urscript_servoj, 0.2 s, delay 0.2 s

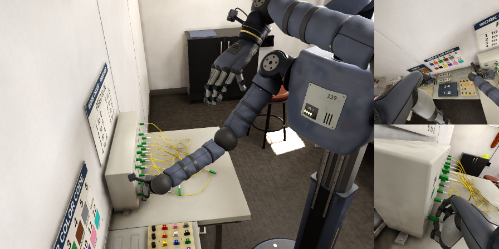R joints 35 7 -13 51 -32 -92 137, 606 -388 941, 35 -26 -90, -53 -85 4, 4, tips 16 33 106, 19 59 108, 7 45 63, -10 42 56, -22 42 51. L joints 128 5 -83 94 92 -97 88, 434 -86 1471, 0 0 -100, -100 0 0, 96, tips 15 12 123, 21 -106 124, 4 -106 125, -13 -107 122, -28 -104 102. Torso joints 911. Base. Camera 863 419 1787, -44 -73 -53, -84 54 -5
servoj([0.6153, 0.1298, -0.2220, 0.8821, -0.5637, -1.6035, 2.3867]) # right
rq_move(245) # right
set_thumb([0.016, 0.033, 0.106]) # right
set_index([0.019, 0.059, 0.108]) # right
set_middle([0.007, 0.045, 0.063]) # right
set_ring([-0.010, 0.042, 0.056]) # right
set_little([-0.022, 0.042, 0.051]) # right
servoj([2.2412, 0.0955, -1.4534, 1.6326, 1.6041, -1.6891, 1.5409]) # left
rq_move(0) # left
set_thumb([0.015, 0.012, 0.123]) # left
set_index([0.021, -0.106, 0.124]) # left
set_middle([0.004, -0.106, 0.125]) # left
set_ring([-0.013, -0.107, 0.122]) # left
set_little([-0.028, -0.104, 0.102]) # left
set_torso([0.911])
set_base([0.000, 0.000, 0.0000])

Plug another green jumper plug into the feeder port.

servoj([0.5156, 0.1519, -0.2177, 1.0365, -0.5322, -1.5789, 2.3300]) # right
rq_move(240) # right
set_thumb([0.017, 0.033, 0.106]) # right
set_index([0.018, 0.061, 0.108]) # right
set_middle([0.007, 0.044, 0.069]) # right
set_ring([-0.010, 0.041, 0.062]) # right
set_little([-0.021, 0.040, 0.055]) # right
servoj([2.2403, 0.0964, -1.4539, 1.6323, 1.6034, -1.6884, 1.5398]) # left
